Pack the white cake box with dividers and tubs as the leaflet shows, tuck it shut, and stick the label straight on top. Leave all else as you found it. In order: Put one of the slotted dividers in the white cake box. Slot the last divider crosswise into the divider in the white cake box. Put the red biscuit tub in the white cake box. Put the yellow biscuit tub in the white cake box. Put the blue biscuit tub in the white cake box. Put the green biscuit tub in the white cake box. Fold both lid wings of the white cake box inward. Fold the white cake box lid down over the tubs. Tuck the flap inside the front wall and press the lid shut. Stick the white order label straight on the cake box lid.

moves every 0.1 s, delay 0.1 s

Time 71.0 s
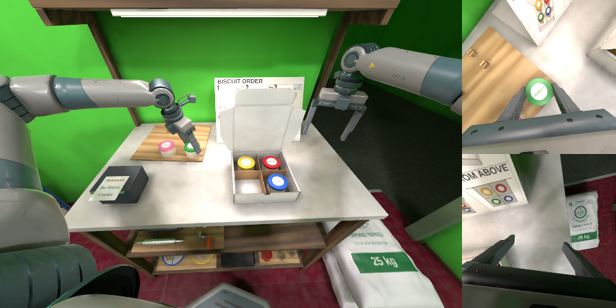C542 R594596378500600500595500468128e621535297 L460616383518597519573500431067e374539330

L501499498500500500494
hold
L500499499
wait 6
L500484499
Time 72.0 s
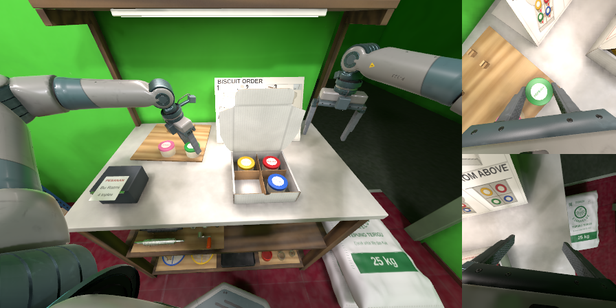C542 R594596378500600500595500468128e621535297 L460616383518597519573500431067e373539329

L500469499e502486498
L501454499e503481497
L501451498e504480497
L505452494e506482499
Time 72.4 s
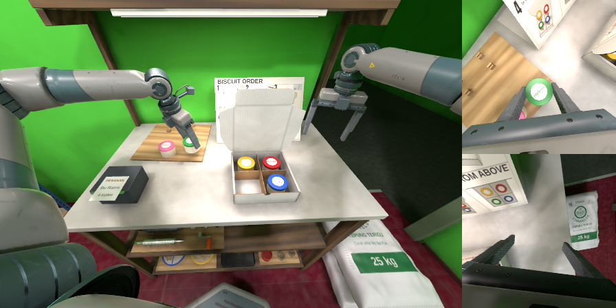C542 R594596378500600500595500468128e621535297 L460605383518597519573500431067e373535328

L511457488e508481500
L525470475e513481505
L538485461e520481510
L549496451e526479514
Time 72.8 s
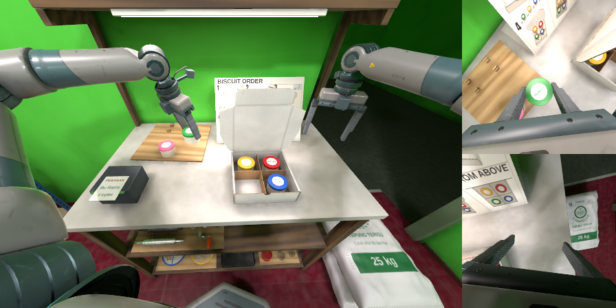C542 R594596378500600500595500468128e621535297 L466594377517597519573501431067e377529328

L553500447
L554501447
L554502447
L555504449e550477522
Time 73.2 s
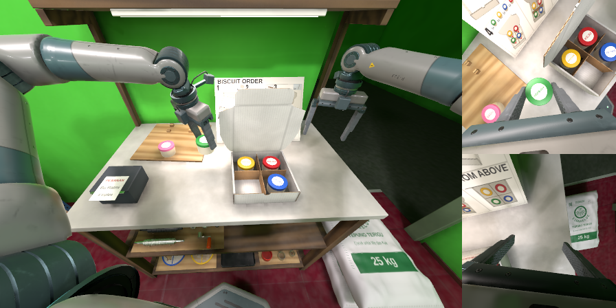C542 R594596378500600500595500468128e621535297 L483594360517596520573501432067e388521334

L557506451e557476522
L559508453e565477522
L560510456e571480521
L562512458e576483520
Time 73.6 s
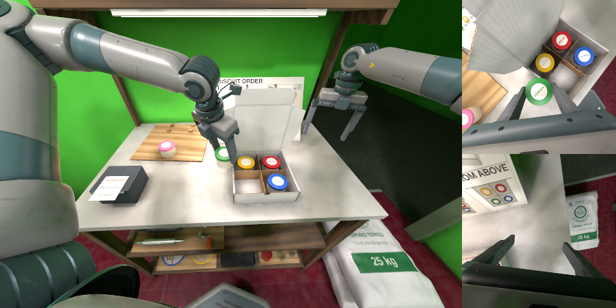C542 R594596378500600500595500468128e621535297 L501596345517597520573501432067e408513341

L559512462e575487517
L543509472e555493511
hold
hold
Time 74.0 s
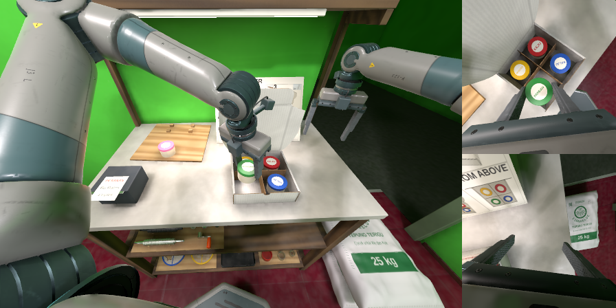C542 R593597378500600500595500468128e620535297 L516600335517597519573501431067e427509344

L500499498
hold
hold
L500507499
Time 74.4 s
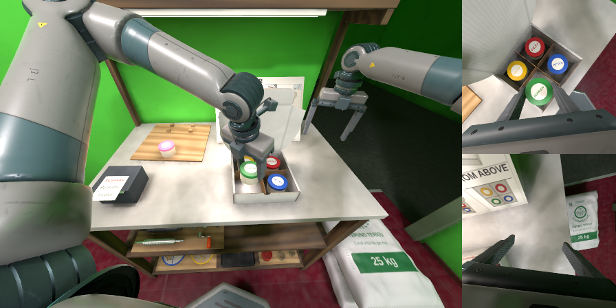C542 R593596378500600500595500468128e621535297 L517600334518597519573500431067e428509344

L500516500
L499527500
L499532500
L499534499
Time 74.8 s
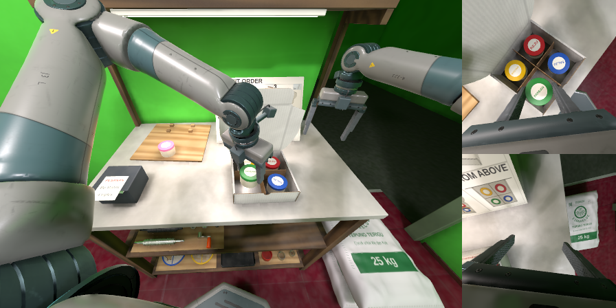C542 R593596378500600500595500468128e621535297 L517607335517597519573501431067e430513347

L500531498e509519511
L500524498
L499517499500500500510
L499509499500500500508
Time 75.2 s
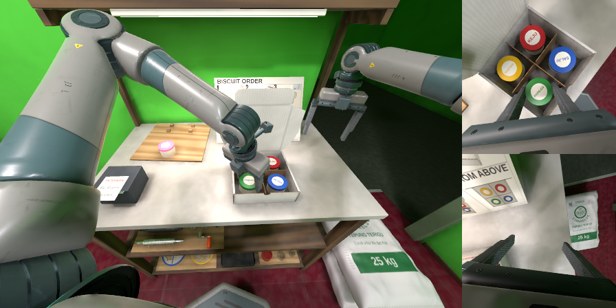C542 R593596378500600500595500468128e621535297 L517616334517597519573500431077e432518350

L499504499
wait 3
R500498499 L500498499
R499494499e497497503 L500494499e499497500
R499489499e497492503 L500489499e499491500
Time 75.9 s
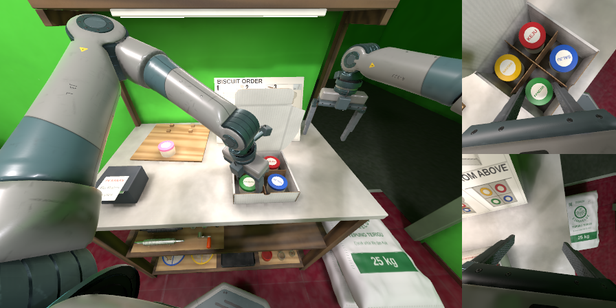C542 R593596378500600500595500468128e621535297 L517618334517597519573500431075e433519350

R499482499e497485503 L500482499e499485501
R500476499e498480503 L500476499e499479501
R500470499e497475503 L500471499e498474500
R500468499e497474502 L500468499e498473499
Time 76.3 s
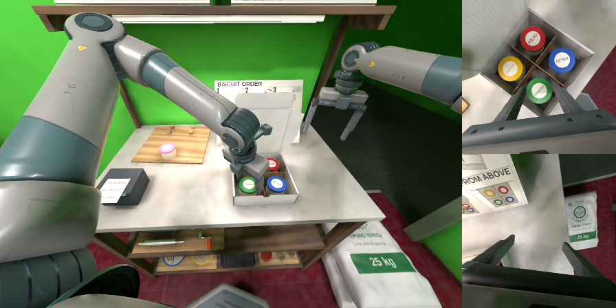C542 R593596378500600500595500468128e620533297 L517617334518597519573500431075e432518350

R499470498e497475502 L499471499e498475500
R499473498e497476503 L499473499e498476501
R499474499e497477503 L499474499e499476501
R500474499e497477503 L500475499e500476501
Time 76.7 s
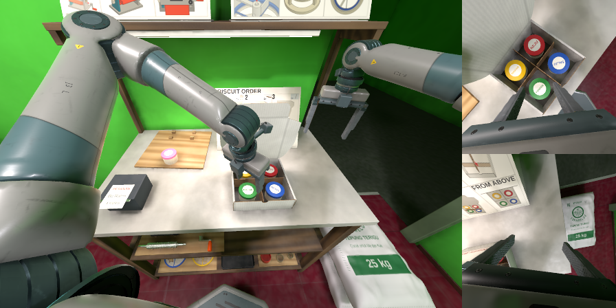C542 R593595377500600500595500468128e620533297 L517616334518597519573500431075e432517350

R500475499e497478503 L500475499e500477501
R500475499e498478503 L500475499e500478501
R500473499e497477503 L500473499e499476501
R499473499e497476503 L500473499e499476501
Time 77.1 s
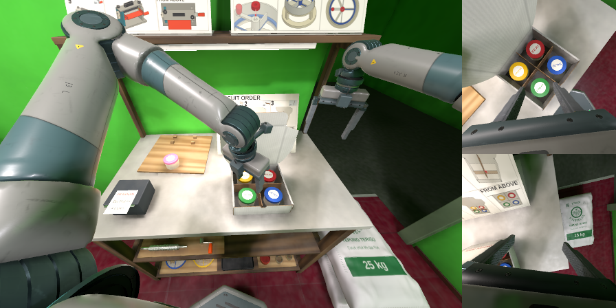C542 R593595378500600500595500468128e620533297 L517616334517597519573500431075e432517350

R499473498e497476503 L500474499e499476501
R499474498e497477503 L500475499e499477501
R500476498e498479503 L499477499e499478501
R500477499e498479503 L499477499e499479501
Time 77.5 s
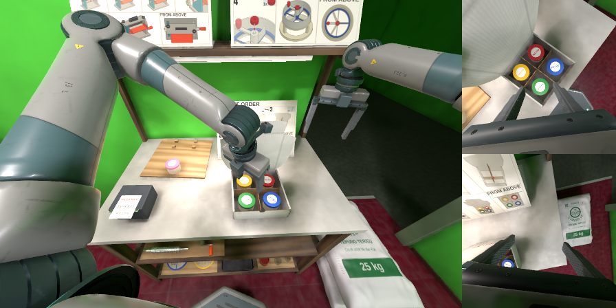C542 R593594377500600500595500468128e620533297 L517615334518597519573500431075e432517349

R500477499e498479503 L500477499e499479501
R499477499e497479503 L500476499e499479501
R499476499e497479503 L500477499e500479501
R499476499e497479503 L500476499e499478501
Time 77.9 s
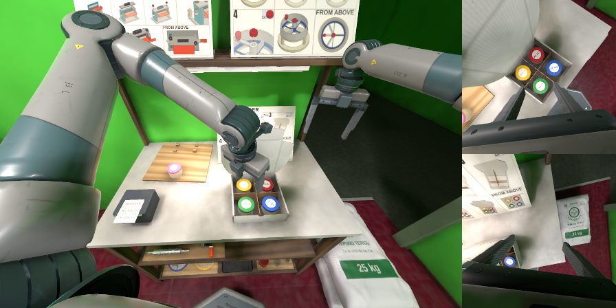C542 R593594377500600500595500468128e620533296 L517616334518597519573500431075e432517349

R500475499e497479503 L500476499e499478501
R500476498e498479503 L500476499e499479501
R500476498e498479503 L500476499e499479501
R499476498e498479503 L499477499e499479501
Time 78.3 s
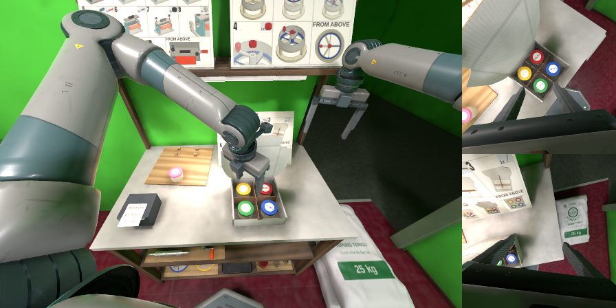C542 R593594377500600500595500468128e620533296 L517616334518597519573500431075e432517349

R499476499e497479503 L499476499e499478501
R499478499e498480503 L499479498e500479502
R500483499e498482503 L500483498e501482503
R500489499e498488503 L500489498e501490504
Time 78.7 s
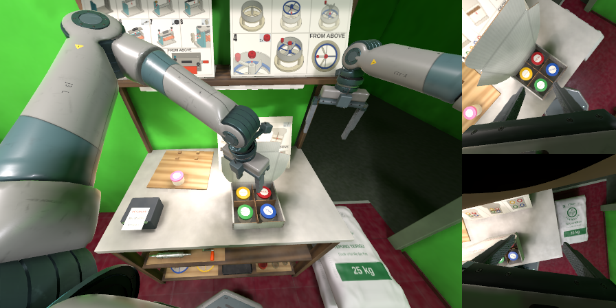C542 R593595377500600500595500468128e620533297 L517616334518597519573500431075e432517350

Le500496503
hold
hold
hold
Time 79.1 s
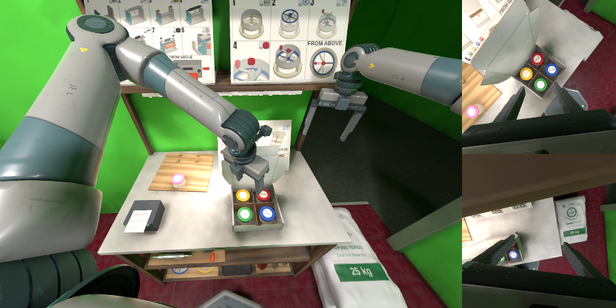C542 R593597378500600500595500468128e620535296 L517618334517597519573500431075e432519350

R497498497500499500462 L498498501500499500515
R486503492502493499500 L491495513500493501500
R473509487504486499500 L484492528499487503500
R462513482506480498500 L477489539499482504500
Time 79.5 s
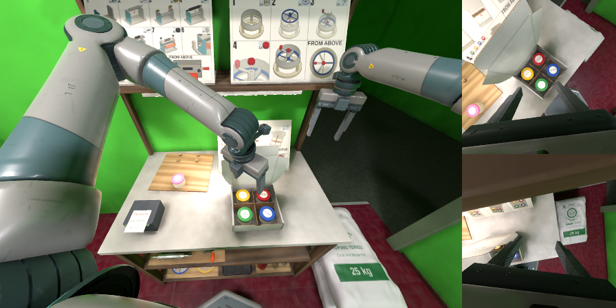C542 R590598376501600501597500474090e621535296 L515617338515597520577501436090e430519350

R458514481506478498500 L474488543499480505500e482495495
R456514480506477498500 L474488544500479505500e485494495
R457515480506477498500 L475489544500480505500e489496496
R457515480506477498500 L480493543500484505500e493500499
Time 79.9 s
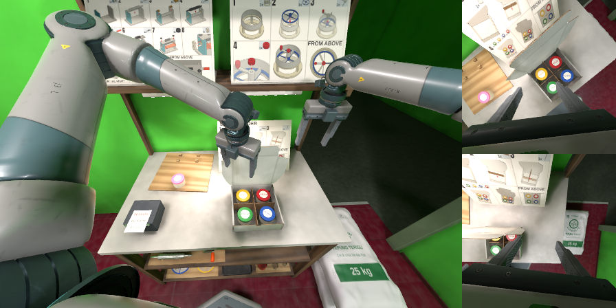C542 R576603370502600509600498499090e624536294 L507613353506598521589505455090e424517348

R457515480506477499500 L486498543500489504500e498506502
R456515480506477499500 L494504542500496503500e503510505
R457515481506478499500 L500508539500501502500
R460515489505479498500 L502507527
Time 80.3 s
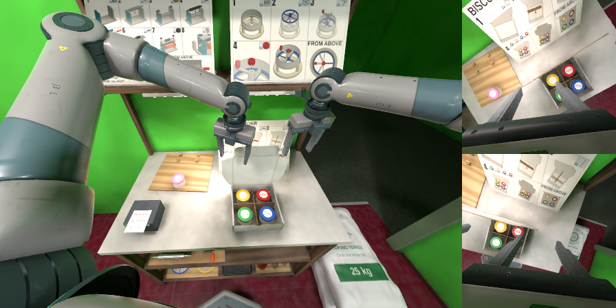C542 R562608364501599517597495525090e624537295 L504614367500598520592508462090e424520349

R464515499505481498500 L502503515
R473515515503485499500
R481514526502490499500 L500499500
R491510525 L500499499501500500500
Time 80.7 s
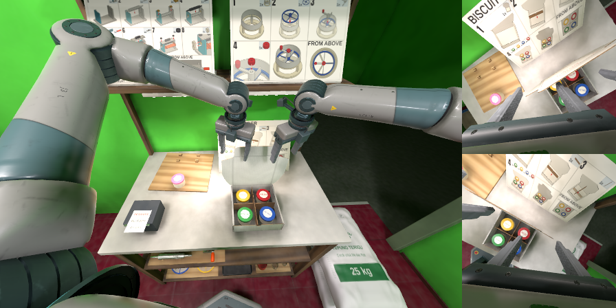C542 R552614367500598521590491542090e618541300 L504615371500598520592508461090e424521350

hold
hold
hold
hold
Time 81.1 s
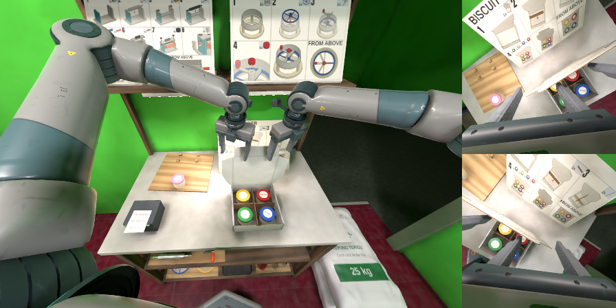C542 R551615371500598521590491543090e616542302 L504615371500598521592508461090e424521349

hold
hold
hold
R499499500
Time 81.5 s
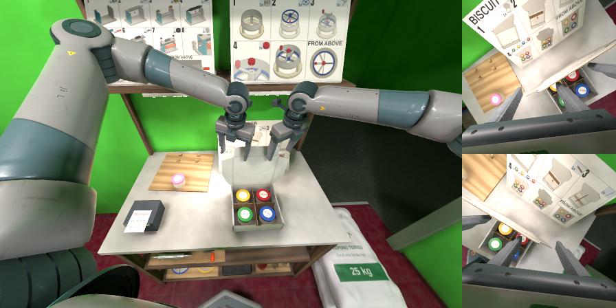C542 R551615371500598521590491543090e616542302 L504615371500598521592508461090e424521349

hold
R499499499
hold
hold
R501508498500499500500 L500507498
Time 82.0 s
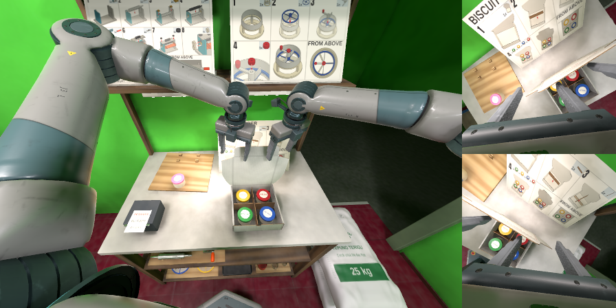C542 R551615371500598521590491543090e616542302 L504615371500598521592508461090e424521349

R501517499499499500500 L501517498
R501529499497500500500 L501529499497499500500
R501533501494502501500 L501534501494498500500
R500530500492506501500 L500530500492494499500
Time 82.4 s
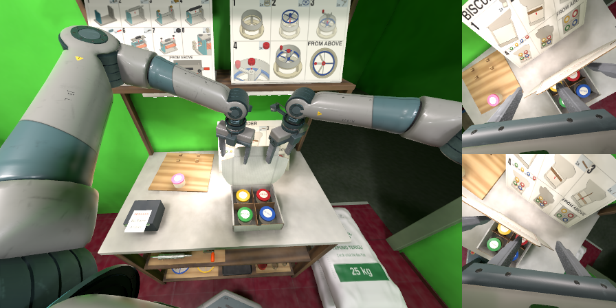C542 R551623372500598518590492544090e615547303 L504623371499598518592508462090e426526352

R500523499490511501500 L500522499491489498500e503517506
R499512496490515501500 L501511496490484497500
R498505493490518501500 L502504493490481497500
R498500492491520502500 L503499492491480497500
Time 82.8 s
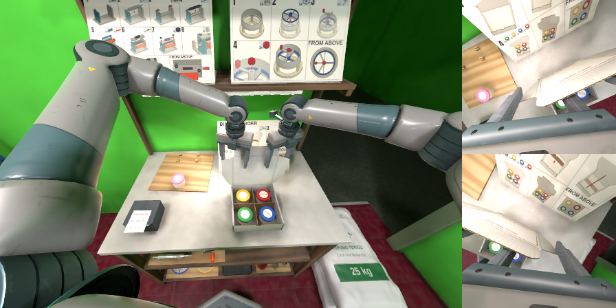C542 R551629371500600507595498531090e611551306 L505629370500600507597502475090e426530353

R497498491492520504500 L504497492492480495500
R496496491494520508500e503503499 L506496493495481492500
R494494491496518512500 L507494493497482488500
R492493491497515516500 L508492493498485484500
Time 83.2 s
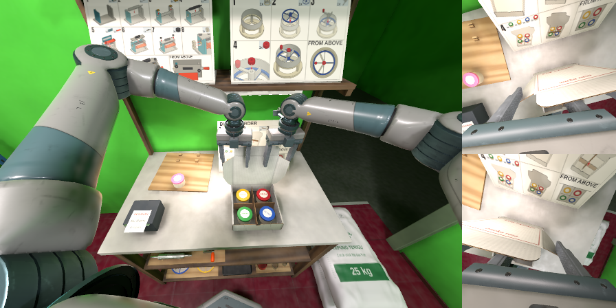C542 R550628369493600500599507509091e611551306 L506628368507600500600493496090e423532352

R492492492497511519500 L509491493499489480500
R491491494497508522500 L509491494499491478500
R491491495497506523500 L509491495499493477500e457519490
R492491496497506523500 L509491496498494476500e459522489
